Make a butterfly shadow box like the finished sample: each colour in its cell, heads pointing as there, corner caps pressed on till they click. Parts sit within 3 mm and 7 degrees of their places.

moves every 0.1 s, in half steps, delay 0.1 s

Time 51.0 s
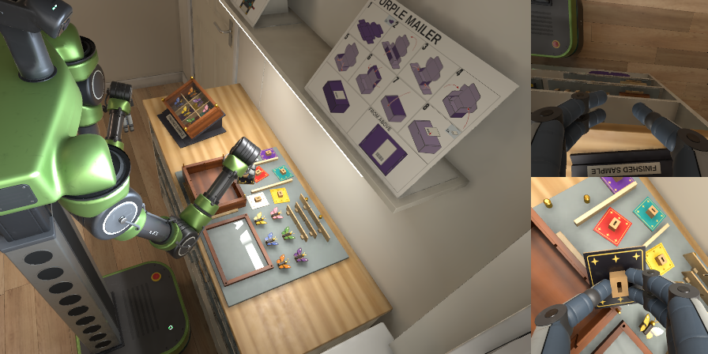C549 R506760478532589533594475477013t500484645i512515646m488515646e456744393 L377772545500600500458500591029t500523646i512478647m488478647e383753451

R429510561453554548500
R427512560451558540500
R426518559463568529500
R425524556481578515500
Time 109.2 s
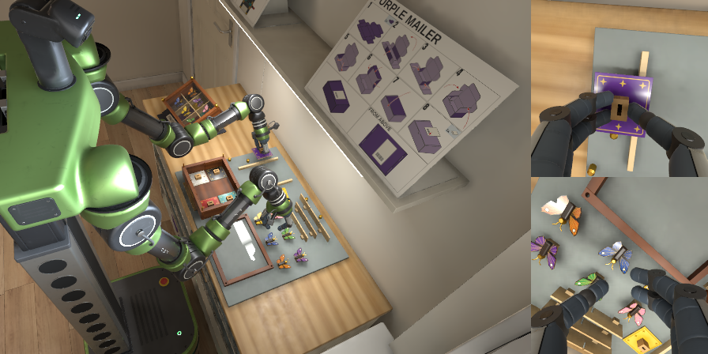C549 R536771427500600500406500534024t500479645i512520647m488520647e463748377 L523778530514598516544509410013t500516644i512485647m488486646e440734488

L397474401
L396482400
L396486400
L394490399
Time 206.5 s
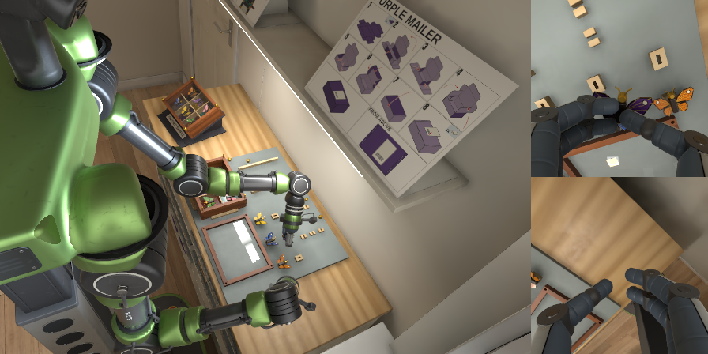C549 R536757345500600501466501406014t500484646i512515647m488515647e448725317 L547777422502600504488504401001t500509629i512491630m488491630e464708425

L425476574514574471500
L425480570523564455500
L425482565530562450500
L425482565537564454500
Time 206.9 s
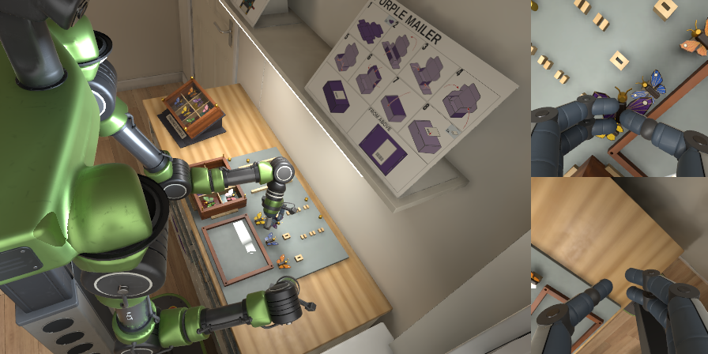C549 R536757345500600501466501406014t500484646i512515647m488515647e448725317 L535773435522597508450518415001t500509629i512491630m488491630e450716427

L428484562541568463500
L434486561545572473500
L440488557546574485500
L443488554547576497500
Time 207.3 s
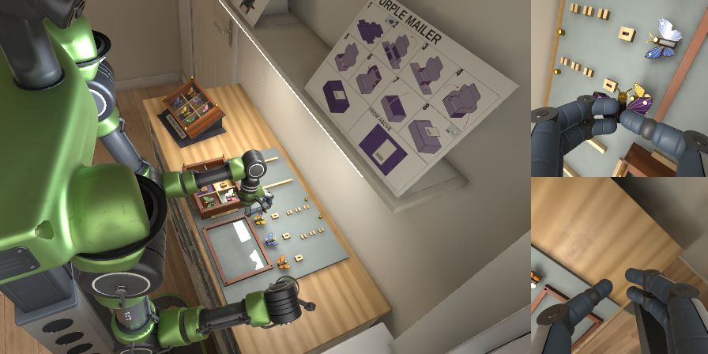C549 R536757345500600501466501406014t500484646i512515647m488515647e448725317 L524770446547587515430548447001t500509629i512491630m488491630e429723423

L446490553546576507500
L447490552544576515500
L447490552540576522500
L449490553537576530500
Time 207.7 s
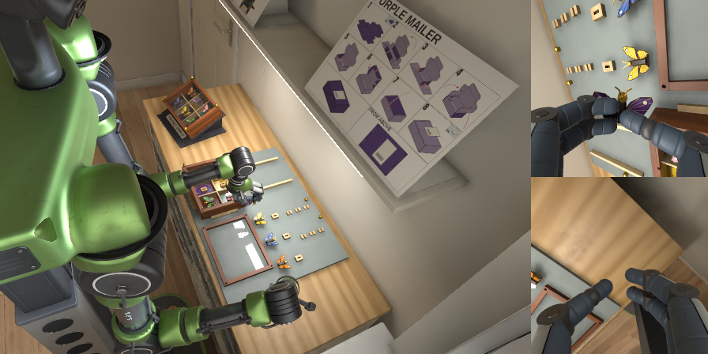C549 R536757345500600501466501406014t500484646i512515647m488515647e448725317 L515768455551584515415552496001t500509628i512491630m488491630e421725421

L447492556532574539500
L443494559527572545500
L438496565517570551500
L434498570507568557500
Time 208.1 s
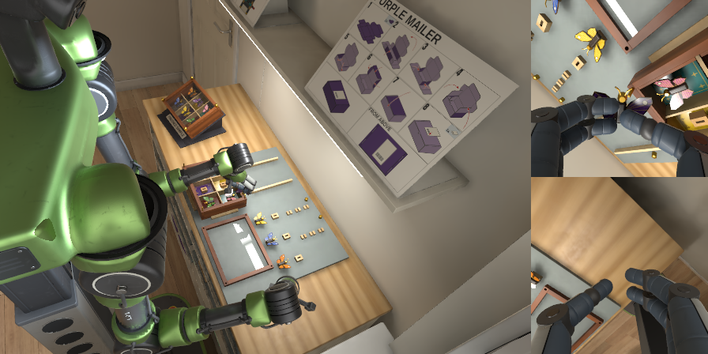C549 R536757345500600501466501406014t500484646i512515647m488515647e448725317 L506767465538592511414530541001t500509628i512491630m488491630e420725422

L429502578495564558500
L425508583487562556500
L426518581489564539500
L429530570494568521500
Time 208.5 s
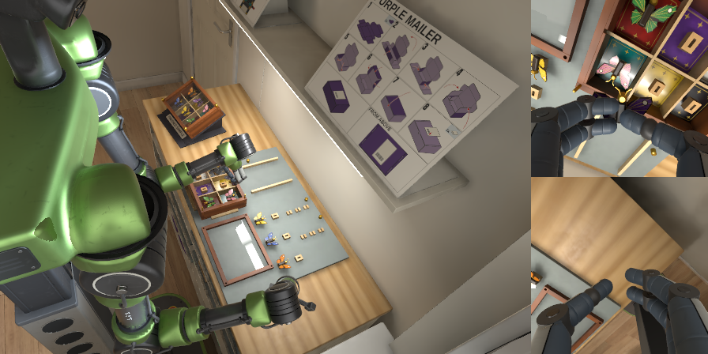C549 R536757345500600501466501406014t500484646i512515647m488515647e448725317 L494768477508600499430507571001t500509628i512491630m488491630e425724426

L445542551498556508500
L461546532502540501500
L481534515
L493518505503510499500
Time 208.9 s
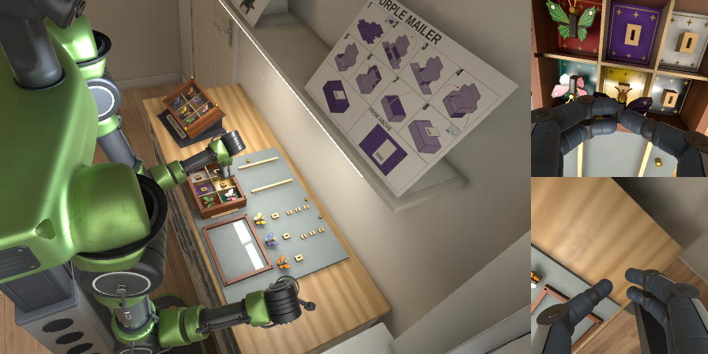C549 R536757345500600501466501406014t500484646i512515647m488515647e448725317 L485775486502600495454505589001t500509628i512491630m488491630e421724425

L498506499
hold
hold
hold
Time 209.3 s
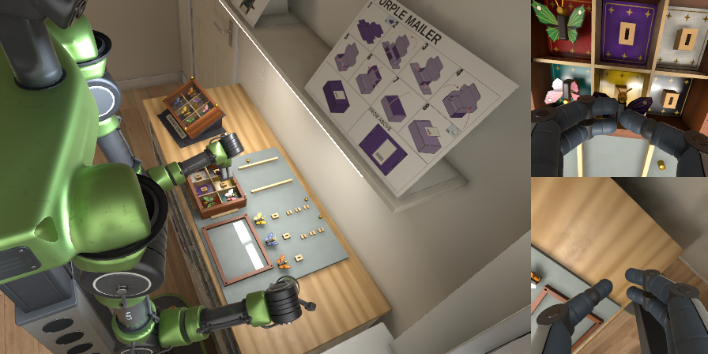C549 R536757345500600501466501406014t500484646i512515647m488515647e448725317 L485776486502600496457504590001t500509628i512491630m488491630e420725425

hold
hold
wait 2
L504510500
L507522499498500499500
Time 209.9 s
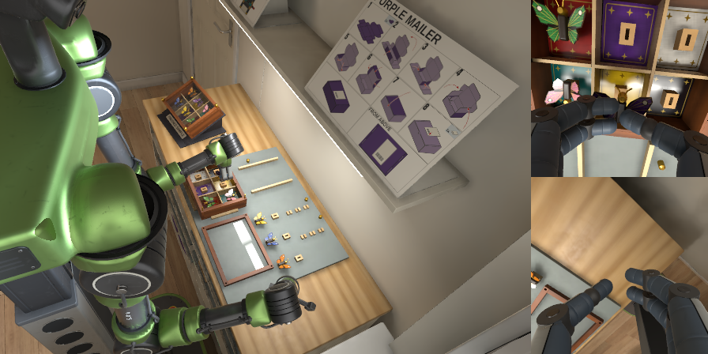C549 R536757345500600501466501406014t500484646i512515647m488515647e448725317 L485776486502600496457504590001t500509628i512491630m488491630e420725425

L507532499
L504536500
L500532500
L498528499
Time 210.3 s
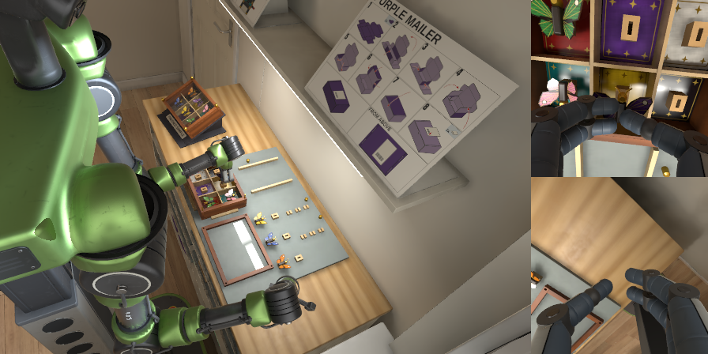C549 R536757345500600501466501406014t500484646i512515647m488515647e448725317 L486781486502600496457505590001t500509628i512491630m488491630e421724425

L498520499
L496516498
L498510499
hold
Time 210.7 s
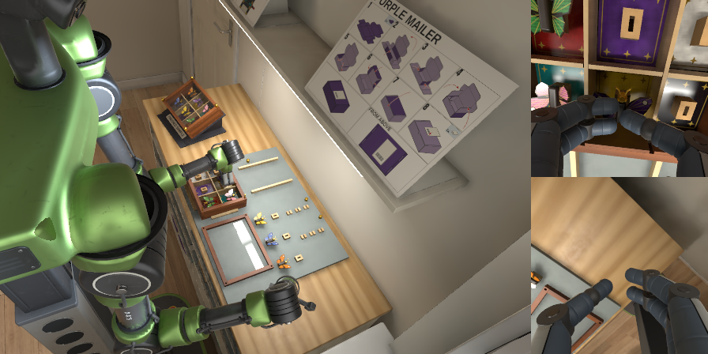C549 R536757345500600501466501406014t500484646i512515647m488515647e448725317 L486785486502600495457505590001t500509628i512491630m488491630e421724425

hold
hold
Li500502499m500502499
Lt500499500i500501500m500501500
Lt500501500i500499500m500499500
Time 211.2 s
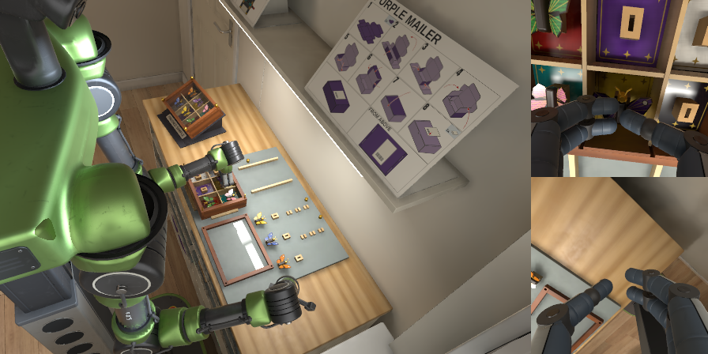C549 R536757345500600501466501406014t500484646i512515647m488515647e448725317 L486786486502600496457505590001t500509628i512491630m488491631e421724425

Lt500503500i500498500m500498500
Li500497500m500497500
Lt500503500i500497500m500497500
Lt500502501
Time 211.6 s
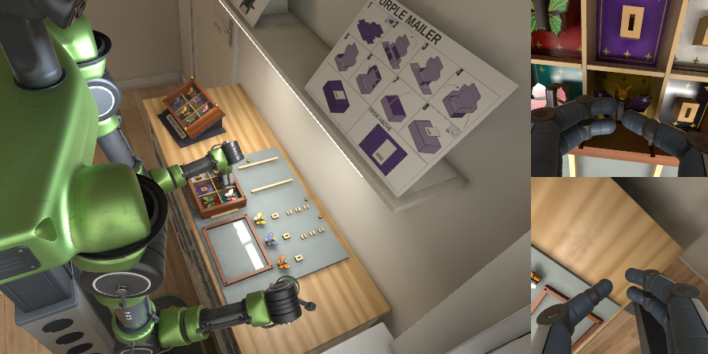C549 R536757345500600501466501406014t500484646i512515647m488515647e448725317 L486786486502600496457505590005t500511628i512489631m488489631e421724425

Lt500502501
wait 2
L498480499t500503500i500498500m500498500
L499460497
L504442493
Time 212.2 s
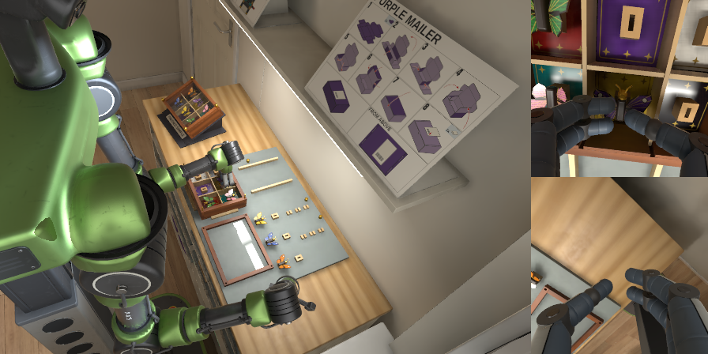C549 R536757345500600501466501406014t500484646i512515647m488515647e448725317 L486786486502600496457505590011t500514629i512487631m488487631e421724425

L513438484
L531442464
L551448443
L567464424
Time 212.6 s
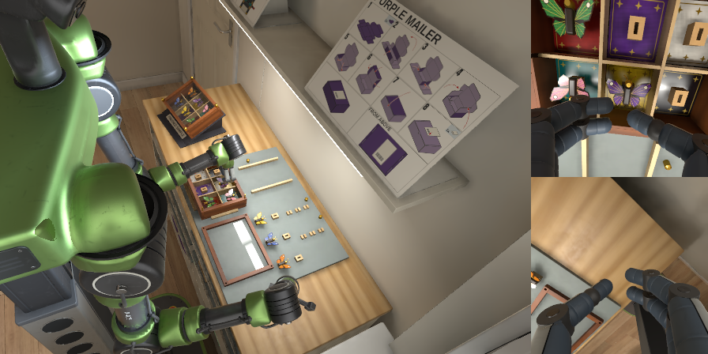C549 R536757345500600501466501406014t500484646i512515647m488515647e448725317 L488776484502600496457505590014t500516629i512485631m488485631e421724425

L578478412
L583494407498498499500
L584504404
L583514405
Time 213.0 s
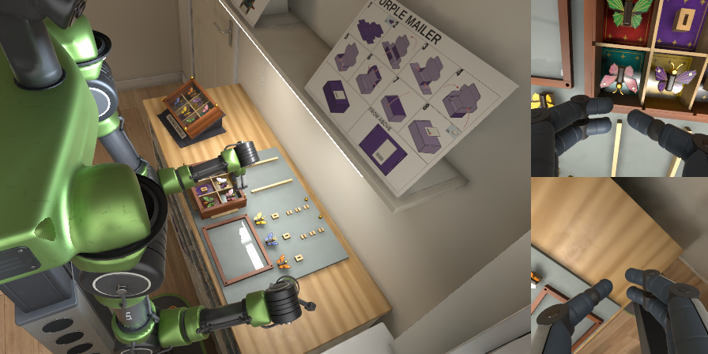C549 R536757345500600501466501406014t500484646i512515647m488515647e448725317 L501772471502600496457504590014t500516629i512485631m488485631e427724425

L583522405
L580530408
L575538414499498497500
L557540432
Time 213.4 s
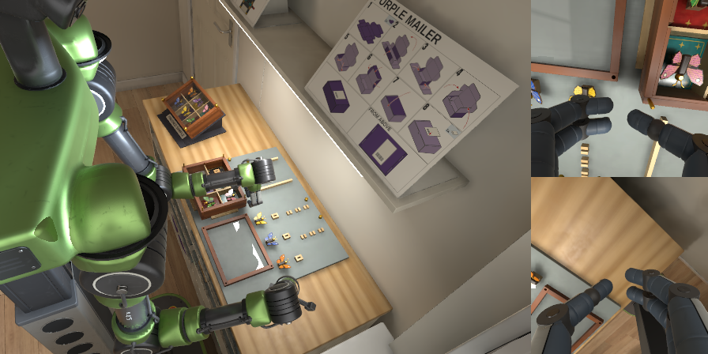C549 R536757345500600501466501406014t500484646i512515647m488515647e448725317 L515775455502600496456505590014t500516629i512485631m488485631e437721424

L540538453
L520526474
hold
L501502498498500499500
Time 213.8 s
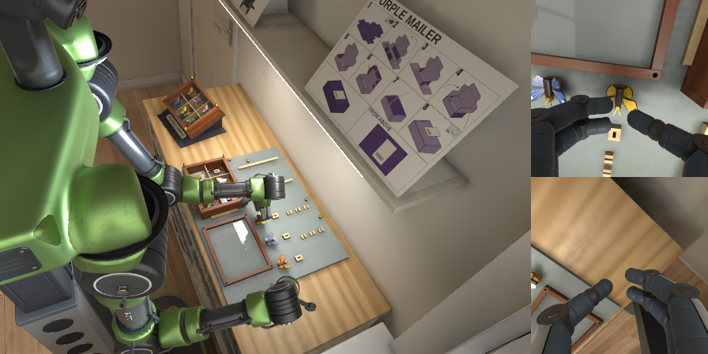C549 R536757345500600501466501406014t500484646i512515647m488515647e448725317 L523781445503600496455505589014t500516629i512485631m488485631e444719422

hold
hold
hold
hold
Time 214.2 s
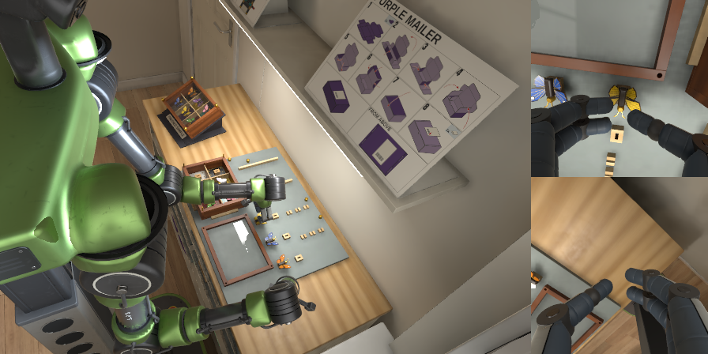C549 R536757345500600501466501406014t500484646i512515647m488515647e448725317 L524782445503600495455506589014t500516629i512485631m488485631e444719422

L498514499500502500500
L498530499
L498540499
L497538501501502498500
L497532501
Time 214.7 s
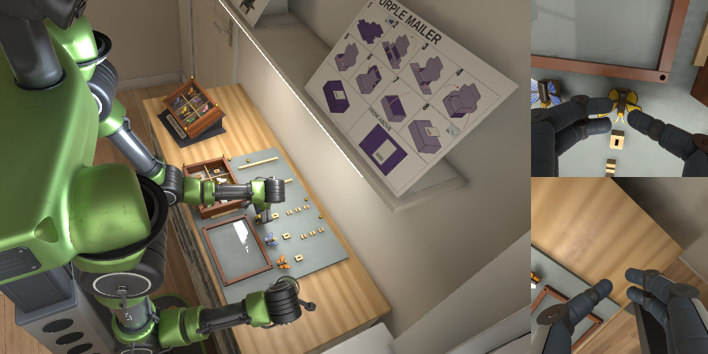C549 R536757345500600501466501406014t500484646i512515647m488515647e448725317 L524786445503600495456506590014t500516629i512485631m488485631e445719422

L497528501
L498518499
hold
hold
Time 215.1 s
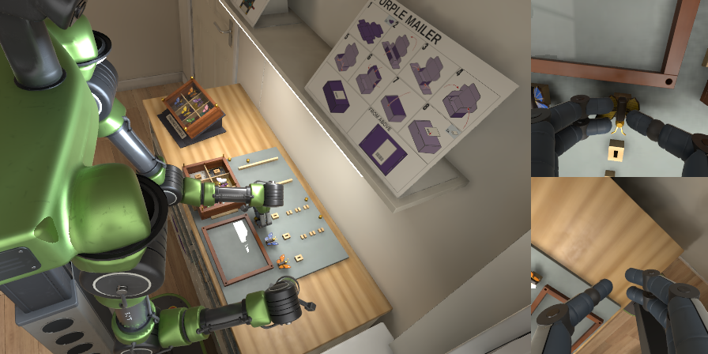C549 R536757345500600501466501406014t500484646i512515647m488515647e448725317 L524790445504600495457506590012t500515628i512486630m488486630e445719422

Lt500502502i500499501m500499501
Lm500498501
Li500498501
Lt500503503
hold
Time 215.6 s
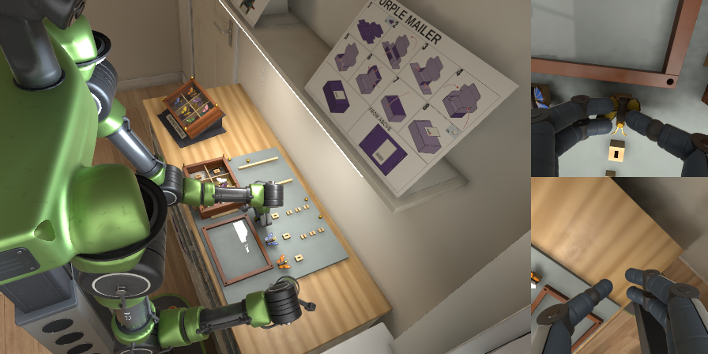C549 R536757345500600501466501406014t500484646i512515647m488515647e448725317 L524790445504600495457506590011t500514628i512486630m488486630e445719422

Lt500504503i500498502m500497502
hold
Lt500505503i500498502
hold
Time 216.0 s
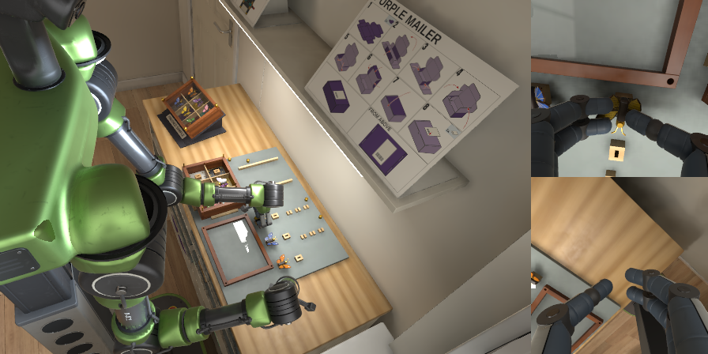C549 R536757345500600501466501406014t500484646i512515647m488515647e448725317 L524790445504600495457506590012t500515629i512485630m488486630e445719422

Lt500505503
Lm500497502
Lt500505503
Lt500501502i500501501m500500501
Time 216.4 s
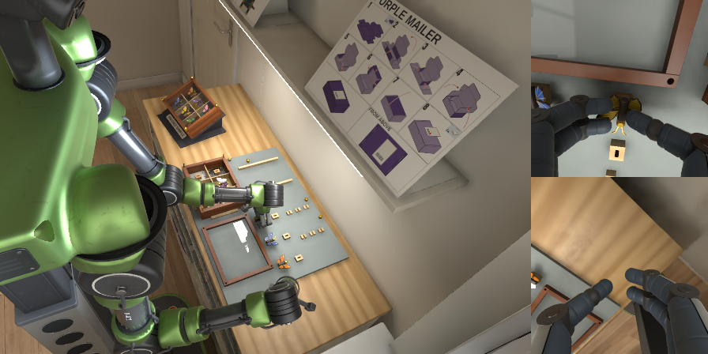C549 R536757345500600501466501406014t500484646i512515647m488515647e448725317 L524790445504600495457506590013t500515629i512485630m488485630e445719422

Lt500496501i500505501m500504501
Li500505500
Lt500495500i500505500m500505500
Lt500501500i500505500m500505500
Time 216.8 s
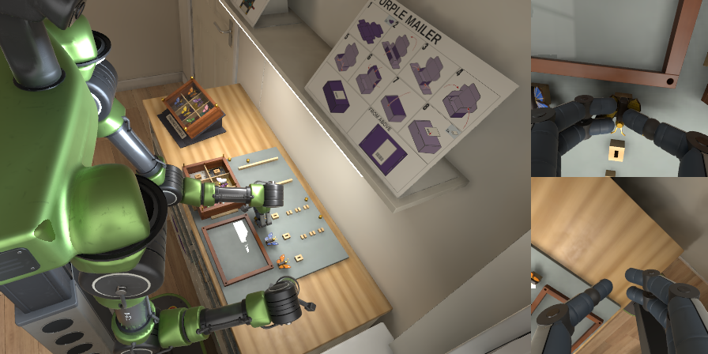C549 R536757345500600501466501406014t500484646i512515647m488515647e448725317 L524790445504600496457506590005t500511629i512490630m488489631e445719422

Li500505500m500505500
Lt500499500i500500499m500501500
L496506500t500495499i500500499m500500499
hold
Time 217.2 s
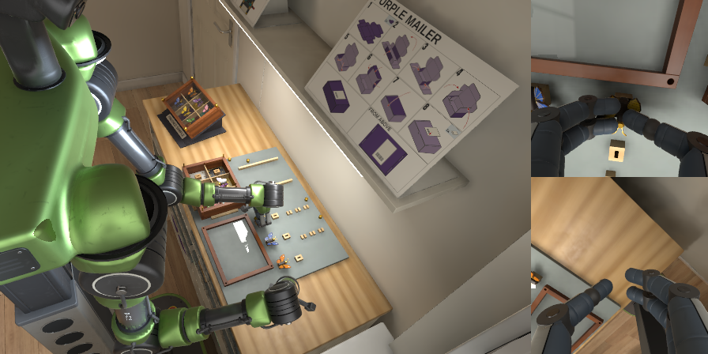C549 R536757345500600501466501406014t500484646i512515647m488515647e448725317 L524790445504600496457506590003t500511629i512491630m488492631e445719422

L496502500t500497499i500502499m500501499
L496496500m500502499
L496490498
L498488499
